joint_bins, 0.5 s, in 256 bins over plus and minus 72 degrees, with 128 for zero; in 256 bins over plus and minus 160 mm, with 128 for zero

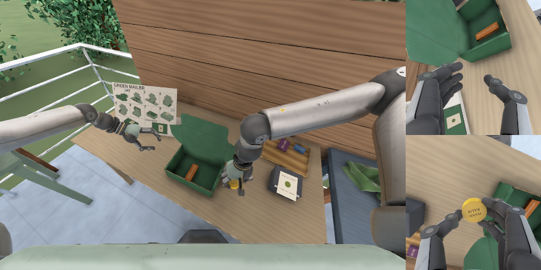R joints 103 32 -112 134 -72 -2 103, 359 -131 909, 0 -1 -100, 6 100 -1, 42, tips 0 -28 144, 23 24 147, 0 31 147, -23 14 146. L joints 88 60 -108 85 -42 45 76, 557 245 915, 0 -77 -64, -64 49 -59, 39, tips 0 29 145, 23 -28 146, 0 -28 146, -23 -28 147. Torso joints 737. Base. Head 0 49. Camera 134 1 1461, 66 0 -75, 0 -100 0

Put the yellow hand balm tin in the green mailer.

126 94 130 100 133 136 166 54 128 128 128 128 128 128 128 128 128 128 129 128 128 128 128 128 128 128 128 81 128 128 128 128 128 128 128 128 128 128 128 128 128 128 128 128 128 128
